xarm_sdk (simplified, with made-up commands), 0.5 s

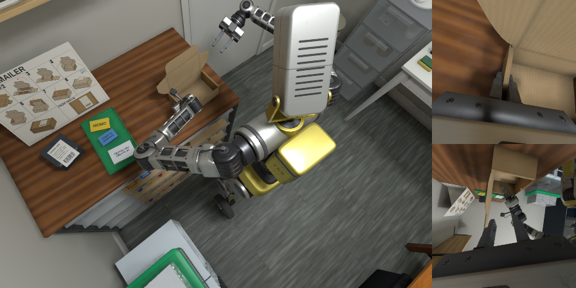R 535 -116 1069, -21 89 -41, -88 -35 -32, 35. L 485 166 900, 64 7 -76, 12 -99 0, 9. Base. Camera -73 398 1921, 25 -24 -94, -59 -80 5
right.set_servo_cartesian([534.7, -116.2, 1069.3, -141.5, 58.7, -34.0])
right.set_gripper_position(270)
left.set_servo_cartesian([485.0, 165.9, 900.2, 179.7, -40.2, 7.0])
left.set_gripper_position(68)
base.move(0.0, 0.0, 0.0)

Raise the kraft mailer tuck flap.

right.set_servo_cartesian([554.8, -84.2, 1088.6, -146.6, 87.2, -48.8])
left.set_servo_cartesian([485.2, 166.4, 898.2, 179.8, -40.1, 6.9])
left.set_gripper_position(0)
